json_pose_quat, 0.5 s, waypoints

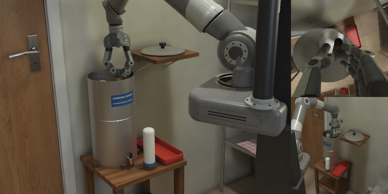R 662 -198 900, -2 -3 -100, -75 -66 3, 6, tips 0 -15 175, 30 14 178, 0 15 178, -30 13 178. Base. Camera -350 1169 1356, 51 -80 -32, -84 -53 -3
{"arm": {"position": [0.662, -0.198, 0.900], "rotation": [0.017, 0.910, -0.414, -0.004], "gripper": 0.006, "thumb": [0.000, -0.015, 0.175], "index": [0.030, 0.014, 0.178], "middle": [0.000, 0.015, 0.178], "ring": [-0.030, 0.013, 0.178]}, "base": [0.000, 0.000, 0.000]}

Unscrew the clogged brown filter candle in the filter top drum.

{"arm": {"position": [0.661, -0.199, 0.887], "rotation": [0.020, 0.993, 0.117, 0.002], "gripper": 0.007, "thumb": [0.000, -0.018, 0.178], "middle": [0.000, 0.013, 0.178], "ring": [-0.030, 0.014, 0.178]}}
